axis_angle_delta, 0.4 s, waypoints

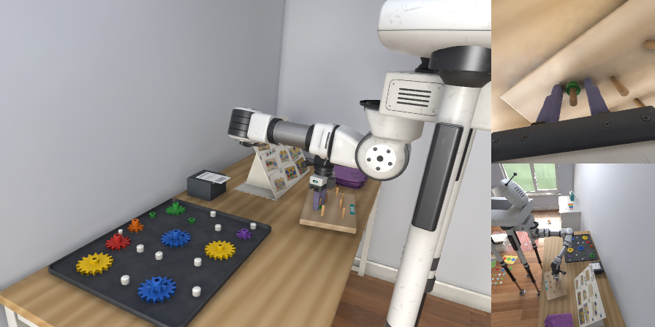R 500 -308 34, 0 0 -100, 0 -100 0, 36. Base. Camera 59 761 553, 56 -77 -32, -80 -60 5

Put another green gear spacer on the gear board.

position: 0.1 0.1 2.9
